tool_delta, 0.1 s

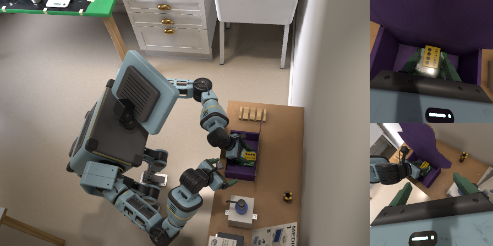R -12 1341 503, 57 71 42, 60 0 -80, 104. L 95 1555 661, 64 76 -11, -19 2 -98, 60. Base. Camera 1615, -11 87 48, 99 13 0

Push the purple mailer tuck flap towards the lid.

R500501501500500500460 L511500470500500500500 B500500500
